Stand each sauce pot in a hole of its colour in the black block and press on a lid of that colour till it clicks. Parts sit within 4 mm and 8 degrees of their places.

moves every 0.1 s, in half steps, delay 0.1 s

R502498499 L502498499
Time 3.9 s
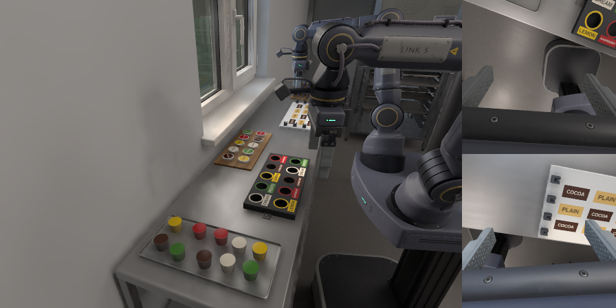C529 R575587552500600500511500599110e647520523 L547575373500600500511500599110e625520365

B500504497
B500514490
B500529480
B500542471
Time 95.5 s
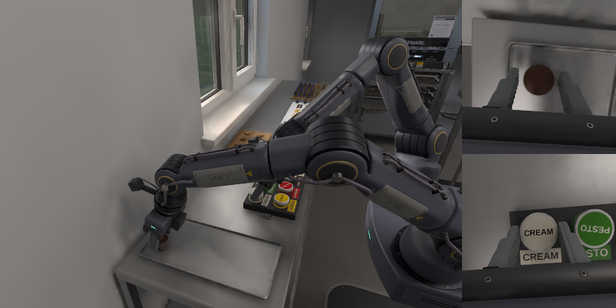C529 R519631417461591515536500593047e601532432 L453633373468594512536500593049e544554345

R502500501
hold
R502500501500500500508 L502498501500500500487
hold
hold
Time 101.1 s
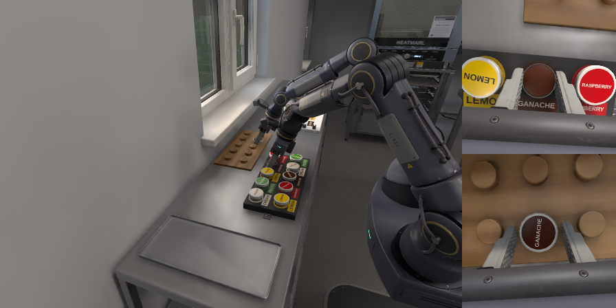C529 R529636520461591515536500593055e614540488 L536633463468594512536500593038e581537394

R501496498500500500490 L501500498500500500510
hold
hold
hold
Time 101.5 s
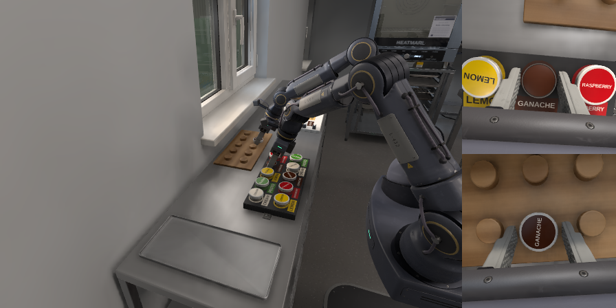C529 R529636520461591515536500593046e614540488 L536633463468594512536500593048e581537394

hold
hold
R501494498 L501494498
R501478498 L501476498
R500458494 L503460495
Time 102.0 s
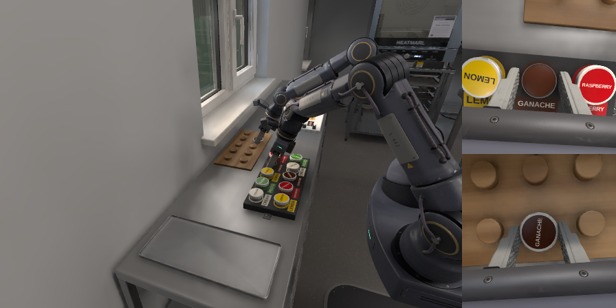C529 R529634521461591515536500593046e615539488 L536632463468594512536501593048e581536393

R502450479 L501456481
R505452461 L500464465501500502468e497476461
R509462439 L500478444e497472453
R510470422 L499492427e501472448
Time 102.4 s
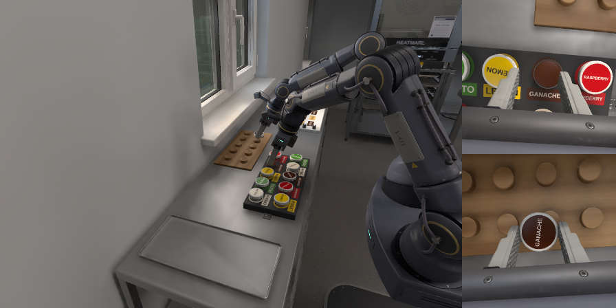C529 R530625513461591515536500593046e619533483 L536624456468594512536500593048e582531386

R513482411 L500498416e504472444
R513492404 L501500412e505472440
R514498406 L501498412e505474440
R513500404 L501498412e507476439
